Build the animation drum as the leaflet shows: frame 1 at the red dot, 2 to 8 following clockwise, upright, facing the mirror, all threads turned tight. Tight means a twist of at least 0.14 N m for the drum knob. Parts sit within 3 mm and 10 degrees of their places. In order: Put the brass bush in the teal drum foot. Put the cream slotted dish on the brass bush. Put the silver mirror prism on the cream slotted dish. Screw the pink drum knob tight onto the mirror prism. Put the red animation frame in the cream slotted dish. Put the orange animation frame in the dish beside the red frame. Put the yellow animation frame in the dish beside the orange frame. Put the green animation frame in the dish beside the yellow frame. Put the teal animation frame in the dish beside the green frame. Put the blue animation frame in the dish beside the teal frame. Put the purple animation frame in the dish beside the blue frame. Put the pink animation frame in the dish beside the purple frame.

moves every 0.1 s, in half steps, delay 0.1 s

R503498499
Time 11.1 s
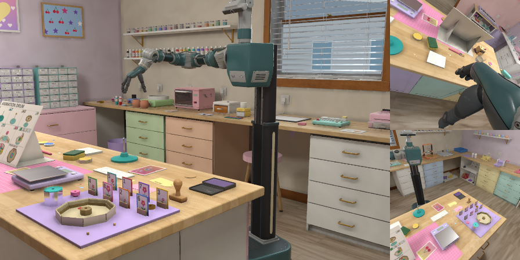C510 R418544810501600500413501451096t515488623i521606624m504606625r487607622l472604602e493502885

R503502499
R503512499e502514501
R504528500e502528501
R503540499e502540501
R503548499e502540501
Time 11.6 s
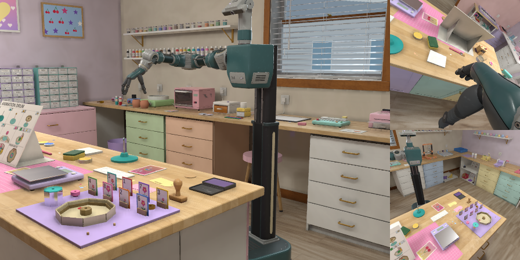C510 R418547810501600500413501451096t515488623i521606624m504606625r487607622l472604602e493504885

R503546497e502540501
R505538498e502536501
R503532499e502534501
R503530499e502532501
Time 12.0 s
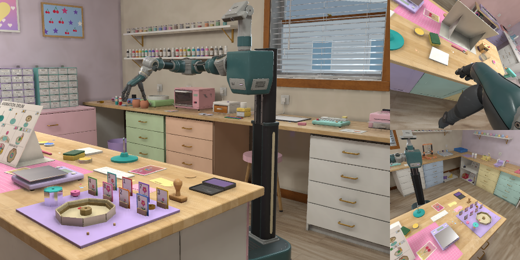C510 R418556810501600500413501451096t515488623i521606624m504606625r487607622l472604602e493513885

R503528499e500530500
R503528499e499530502
R503532499e502534501
R503534499e502536501
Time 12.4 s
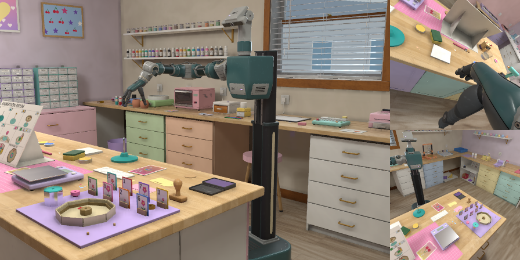C510 R418562810501600500413501451096t515488623i521606624m504606625r487607622l472604602e493519885

R504534500e502534501
R503530499e499534502
R503536499e502536501
R503536499e502538501
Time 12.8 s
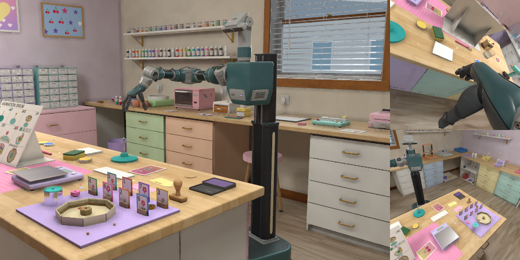C510 R418570810501600500413501451096t515488623i521606624m504606625r487607622l472604602e493526885

R503534499e502536501
R503528499e500534500
R503522499e500532500
Re500522500
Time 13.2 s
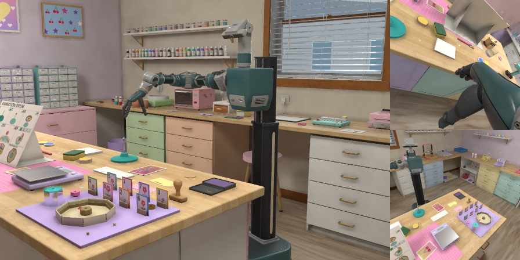C510 R418578810501600500413501451096t515488623i521606624m504606625r487607622l472604602e493534885

hold
hold
hold
hold
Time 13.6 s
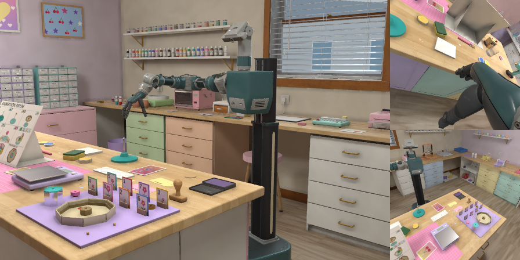C510 R418579810501600500413501451096t515488623i521606624m504606625r487607622l472604602e493537885

hold
Ri499500500m500491500r500498500
Ri497500500m500470494r500475500l501490505
Ri495500500m501447474r501445484l504460505
Ri495500500m502448453r502440459l507438484
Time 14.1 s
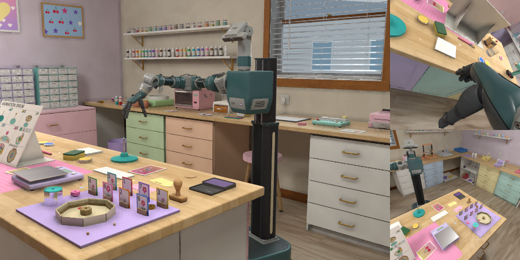C510 R418579810501600500413501451093t515488623i519606624m504586623r487592622l472599605e493537885

Rm502469456r503460446l506447457
Rm501490474r502485464l503474455
Rr501498486l500497472
Rm500499498r500500498l500500493
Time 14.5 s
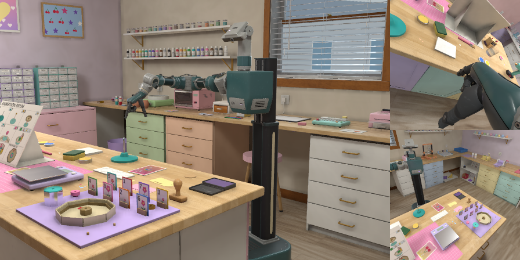C510 R418579810501600500413501451072t515488623i515605624m506544576r490539571l479538566e493537885

Rr500501496l500500496
hold
Rr500500498l501500498
Rr500500499l501500499
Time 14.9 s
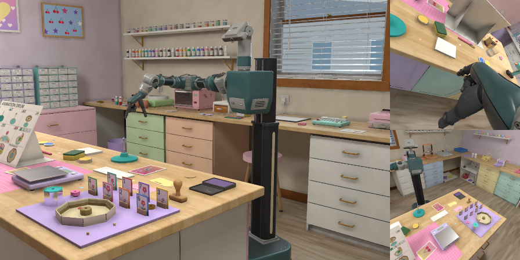C510 R418579810501600500413501451072t515488623i515605624m506543575r490540567l478539560e493537885

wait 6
B501500505
B503501514
B506502526
B508503536
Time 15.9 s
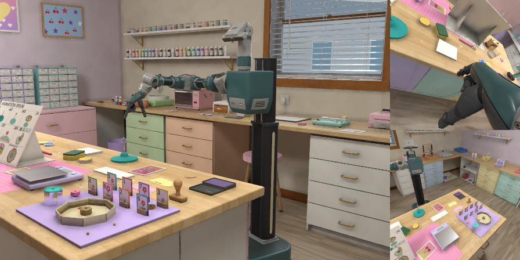C510 R417579806501600500414501449072t515488623i515605624m506543574r490540566l479539559e491537883

B510504545
B512505554
B514506562
B515506569
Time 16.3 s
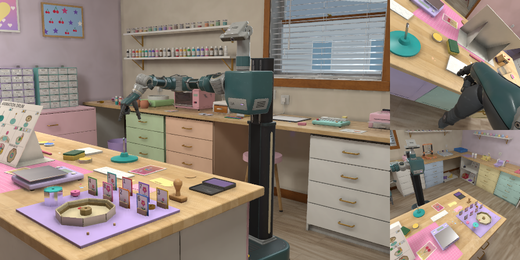C510 R414579784501600500420501440072t515488623i515605624m506543574r490540566l479539559e478537868

B516507574
R504498500 B517507579
B518508582
B518508584
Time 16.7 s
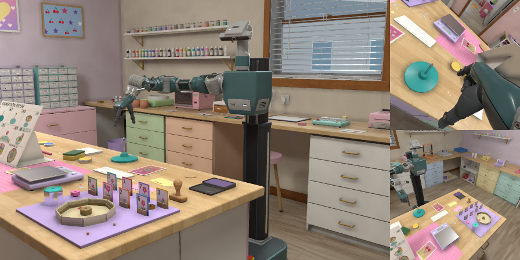C510 R415579739501600500437501422072t515488623i515605624m506543574r490540566l479539559e459537840

B518508584
B518508583
B518508581
B517507577
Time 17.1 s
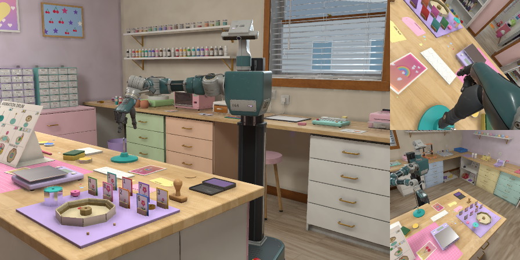C510 R427579694501600501458501409072t515488623i515605624m506543574r490540566l479539559e445537803

B515507572
B514506566
B513505559
B511504550
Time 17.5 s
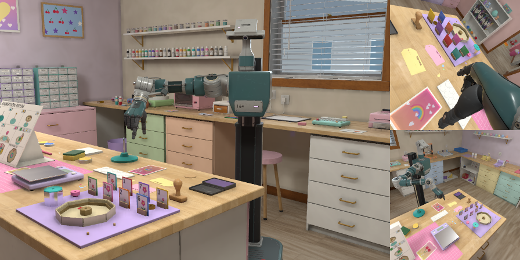C510 R445579660501600501477501403072t515488623i515605624m506543574r490540566l479539559e441537769

B509504541
B507503531
B505502521
B502500511
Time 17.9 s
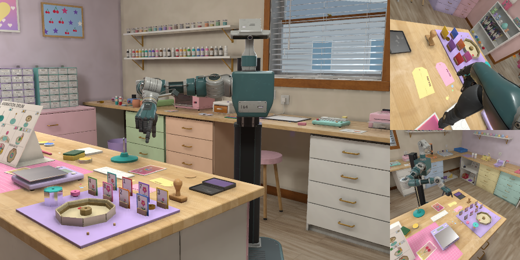C510 R458579643500600501488501401072t515488623i515605624m506543574r490540566l479539559e442537749

B501499506
B502498510
B505496521
B508494534
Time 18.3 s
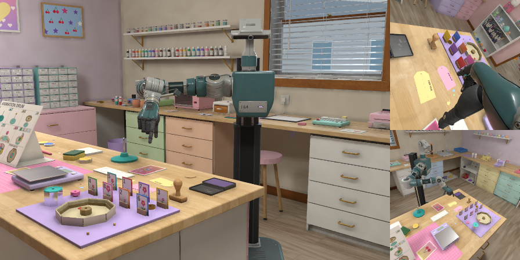C510 R460579641501600501490501401072t515488623i515605624m506543574r490540566l479539559e442537745

B510492544
B512491552
B514489560
B516488568
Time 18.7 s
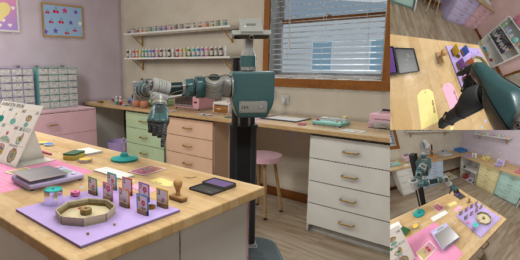C510 R473579622501600501504501400072t515488623i515605624m506543574r490540566l479539559e441537726

B518487574
B519487578
B519486581
B519486584
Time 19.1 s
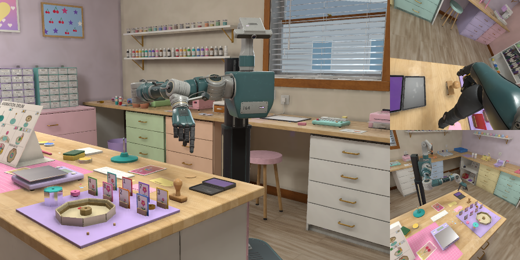C510 R499579597500600501525501403072t515488623i515605624m506543574r490540566l479539559e444537693

B520485585
B520485584
B519486581
B518487577
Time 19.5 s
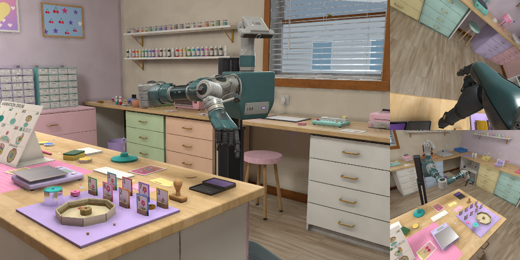C510 R533579577500600501548501412072t515488623i515605624m506543574r490540566l479539559e457537657

B517488573
B516488567
B514489559
B512491550
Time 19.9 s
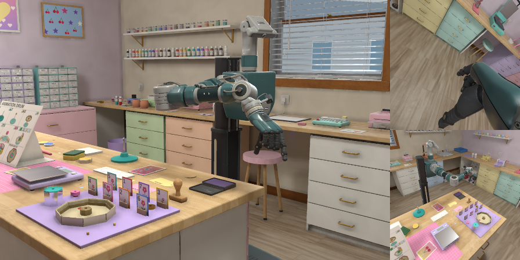C510 R565579567500600501565501424072t515488623i515605624m506543574r490540566l479539559e475537629

B510493542
B507494532
B504496521
B502498510
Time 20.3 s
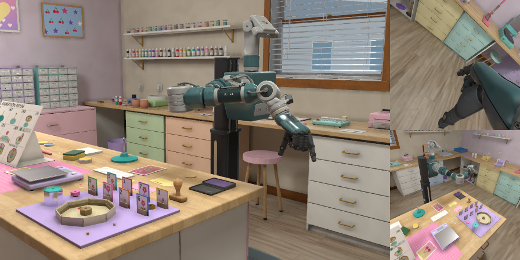C510 R582579565500600501572501431072t515488623i515605624m506543574r490540566l479539559e488537614

hold
hold
hold
hold
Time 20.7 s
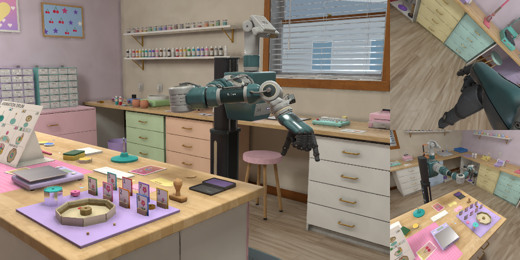C510 R585579564500600501573501432072t515488623i515605624m506543574r490540566l479539559e490537612

hold
hold
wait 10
R476498500497500501500t500504501i500491502
R450500494497500503500t500509502i500485502
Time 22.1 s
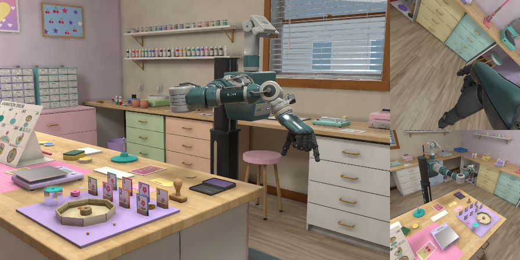C510 R585579564500600501574501432072t515488623i515605624m506543574r490540566l479539559e490537612

R418502491495500506500t500511501i500484497
R400502487493500506500t500512500i500488493
R386502485492500507500t500510496i500490486
R380504484492498507500t500510491i501489486
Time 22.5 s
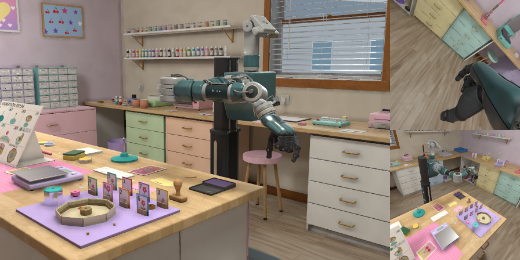C510 R567579561496600496573500432048t515501624i515585620m506543574r490540566l479539559e481529620

R376504482492498507500t500512483i501491489
R374504481490500507500t500510485i500497495
R374504481490500508500t500508491i500498499e466468559
R375504484491500509500t499503499i500497499m500500499r500500499l500501500
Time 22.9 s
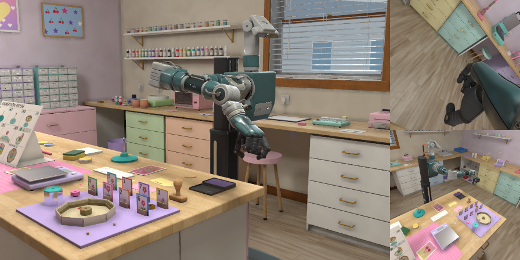C510 R541581557491599490574500433029t516515608i516576608m506543574r490540566l479539559e471517634

R376504482492500507500t500501499i500499500m500501500
R376504482492500507500t500502499i500499500
R376504482491500509500t501502498i500501500
R376504482491500509500
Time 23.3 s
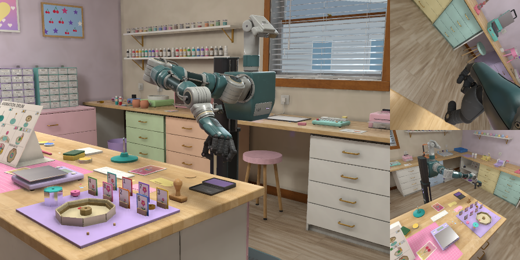C510 R514582552486598484574500433026t516518607i516574607m506544574r490540566l479539559e466513644

R376504482491500509500m500499500
R376506482491500509500
R380518482491498509500
R390532485490498508500
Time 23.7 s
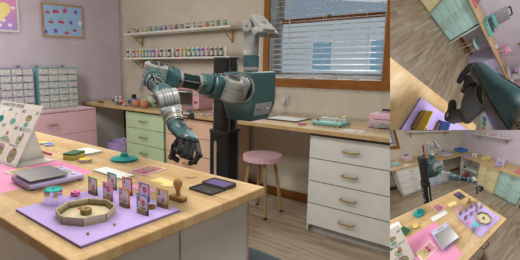C510 R488583548480596478574500433025t516519606i516575607m506543574r490540566l479539559e462517651

R424560489
R459582494
R487580499r500500501
R498558499
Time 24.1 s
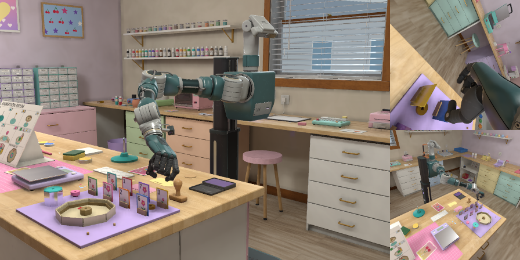C510 R474594546478594475575499434025t516519606i516575607m506543574r490540566l479539559e460525651

R504528502
hold
hold
R501500503
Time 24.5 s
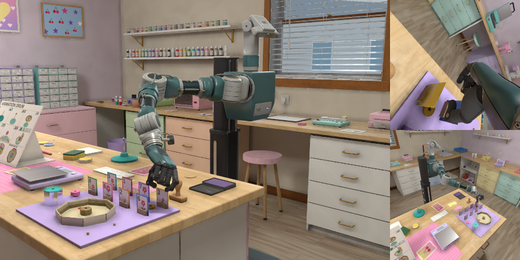C510 R474602545478594474575500434025t516519606i516575607m506543574r490540566l479539559e461528649

hold
R502498501
R498498504
R484502515503502499500
R470506526504506495500
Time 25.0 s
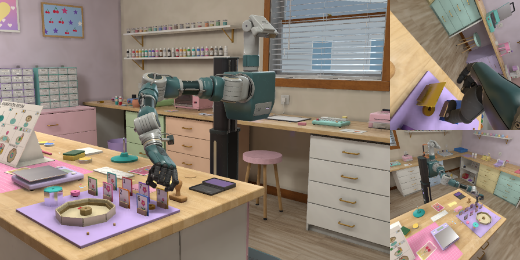C510 R473602545478594474575500434025t516519606i516575607m506543574r490540566l479539559e461528650

R464516530504506495500
R468528527504506495500
R481540518
R495546506
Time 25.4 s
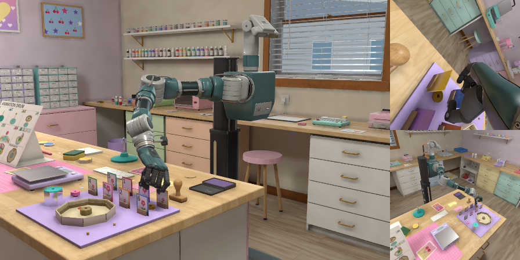C510 R466606551480595478572500431025t516519606i516575607m506543574r490540566l479539559e459531653

R502548501
R504542502
R502524501
hold
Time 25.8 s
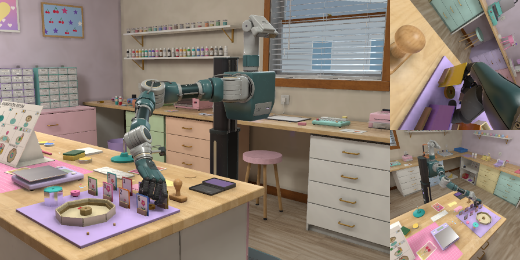C510 R465615551480596479572500430025t516519606i516575607m506543574r490540566l479539559e460536652

hold
R503498503
R501500503
R502504501
R503508499
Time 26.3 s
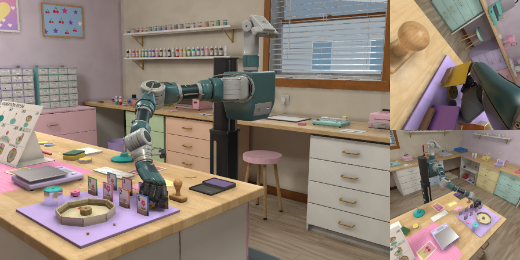C510 R465617551480596479572500430025t516519606i516575607m506543574r490540566l479540559e460536652

R503510499
R502510501
R503510503
R502498501i500500501
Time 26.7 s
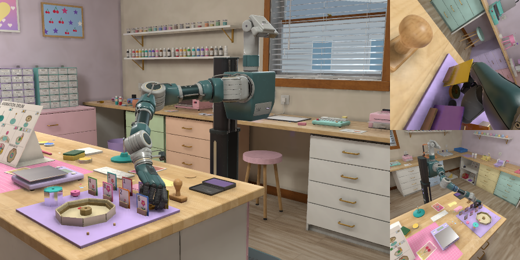C510 R465619551480596479572500430025t516519606i516574607m506543574r490540566l479539559e460538651

Rt502500500
R502498501t501500500
Rt500500501
hold
